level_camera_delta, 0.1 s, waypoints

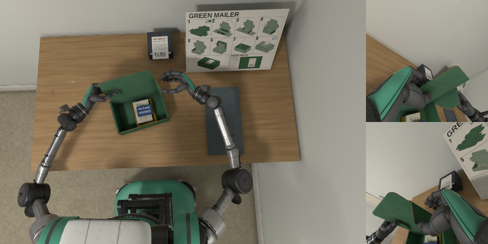R -76 951 337, -99 13 -11, -10 11 99, 46, tips 14 16 124, 21 77 125, 4 78 125, -12 78 122, -28 80 110. L -282 945 304, 98 12 16, 17 -8 -98, 4, tips 13 -36 123, 24 -54 124, 3 -56 125, -12 -57 121, -27 -58 109. Base. Camera 1928, 0 98 18, 100 0 0

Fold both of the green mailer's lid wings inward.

R498500506500500500499t500500500i500500500m500500500r500500500l500500500 L500501500500500500496t506470486i497514494m501508496r500502499l501500500 B500500500
